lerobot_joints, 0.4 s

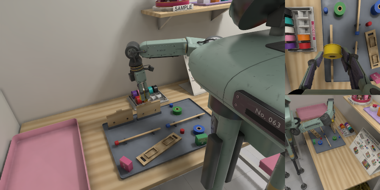R joints 30 113 -86 100 -69 96 157, 680 162 167, 0 -13 -99, -100 -6 1, 54. Torso joints 618. Base. Camera -148 392 668, 83 -23 -51, -30 -95 -7
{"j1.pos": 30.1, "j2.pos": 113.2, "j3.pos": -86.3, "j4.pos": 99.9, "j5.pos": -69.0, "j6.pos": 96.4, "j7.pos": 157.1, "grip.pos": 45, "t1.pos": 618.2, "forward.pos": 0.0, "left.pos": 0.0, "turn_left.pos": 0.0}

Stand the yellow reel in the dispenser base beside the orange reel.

{"j1.pos": 18.9, "j2.pos": 114.6, "j3.pos": -99.2, "j4.pos": 85.9, "j5.pos": -78.1, "j6.pos": 106.2, "j7.pos": 148.2, "grip.pos": 36, "t1.pos": 618.3, "forward.pos": -0.1, "left.pos": -0.2, "turn_left.pos": 0.0}
